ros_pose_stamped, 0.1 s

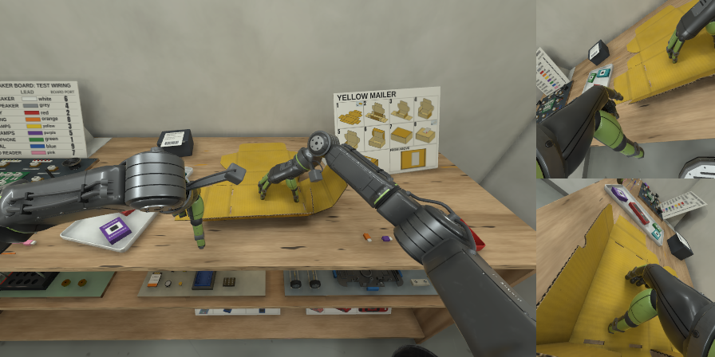R 587 -35 16, 2 1 -100, 14 99 2, 92, tips 15 -7 124, 21 100 125, 4 99 125, -13 100 122, -28 99 105. L 406 154 115, -2 -3 -100, -95 -32 3, 72, tips 15 12 123, 15 -106 124, 6 -44 75, -10 -40 66, -21 -39 60. Base. Head 0 39. Camera 104 0 481, 78 0 -63, 0 -100 0
right_pose: {position: {x: 0.5871, y: -0.0354, z: 0.0157}, orientation: {x: 0.072, y: 0.997, z: 0.007, w: 0.011}}
right_gripper: {position: 0.0916}
right_thumb: {thumb_x: 0.0150, thumb_y: -0.0072, thumb_z: 0.1243}
right_index: {index_x: 0.0211, index_y: 0.1001, index_z: 0.1249}
right_middle: {middle_x: 0.0044, middle_y: 0.0987, middle_z: 0.1246}
right_ring: {ring_x: -0.0125, ring_y: 0.1003, ring_z: 0.1220}
right_little: {little_x: -0.0275, little_y: 0.0985, little_z: 0.1054}
left_pose: {position: {x: 0.4057, y: 0.1538, z: 0.1153}, orientation: {x: 0.811, y: -0.585, z: -0.002, w: 0.017}}
left_gripper: {position: 0.0717}
left_thumb: {thumb_x: 0.0150, thumb_y: 0.0119, thumb_z: 0.1227}
left_index: {index_x: 0.0152, index_y: -0.1058, index_z: 0.1235}
left_middle: {middle_x: 0.0062, middle_y: -0.0437, middle_z: 0.0746}
left_ring: {ring_x: -0.0102, ring_y: -0.0403, ring_z: 0.0663}
left_little: {little_x: -0.0212, little_y: -0.0385, little_z: 0.0603}
base: {forward: 0.0000, left: 0.0000, turn_left: 0.000}
head: {pan: 0.002, tilt: 0.679}

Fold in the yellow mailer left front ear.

right_pose: {position: {x: 0.5842, y: -0.0383, z: -0.0045}, orientation: {x: 0.072, y: 0.997, z: -0.019, w: -0.001}}
right_gripper: {position: 0.0915}
right_thumb: {thumb_x: 0.0150, thumb_y: -0.0047, thumb_z: 0.1248}
right_index: {index_x: 0.0211, index_y: 0.1004, index_z: 0.1249}
right_middle: {middle_x: 0.0034, middle_y: 0.1028, middle_z: 0.1275}
right_ring: {ring_x: -0.0126, ring_y: 0.1001, ring_z: 0.1220}
right_little: {little_x: -0.0281, little_y: 0.1003, little_z: 0.1046}
left_pose: {position: {x: 0.4066, y: 0.1540, z: 0.1150}, orientation: {x: 0.811, y: -0.585, z: -0.003, w: 0.018}}
left_gripper: {position: 0.0712}
left_thumb: {thumb_x: 0.0150, thumb_y: 0.0117, thumb_z: 0.1229}
left_index: {index_x: 0.0153, index_y: -0.1055, index_z: 0.1234}
left_middle: {middle_x: 0.0060, middle_y: -0.0430, middle_z: 0.0754}
left_ring: {ring_x: -0.0104, ring_y: -0.0397, ring_z: 0.0666}
left_little: {little_x: -0.0216, little_y: -0.0385, little_z: 0.0608}
head: {pan: 0.004, tilt: 0.682}
